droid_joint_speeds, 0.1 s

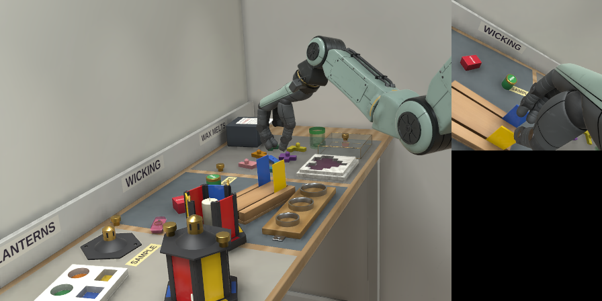R joints 11 36 76 15 -75 -22, 797 -71 153, 5 2 -100, 98 20 6, 15, tips 19 39 148, 30 73 150, 8 74 150, -14 48 80. Torso joints 694. Base. Camera -261 787 562, 79 -53 -29, -57 -82 -8

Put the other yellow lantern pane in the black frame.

[0.01, -0.03, -0.14, 0.01, 0.16, -0.07, 0.87, 0.000, 0.000, 0.000, 0.000, 0.000, 0.000, 0.000, 0.000, 0.000, 0.000, 0.000, 0.000, 0.000, 0.000, 0.000, 0.00]
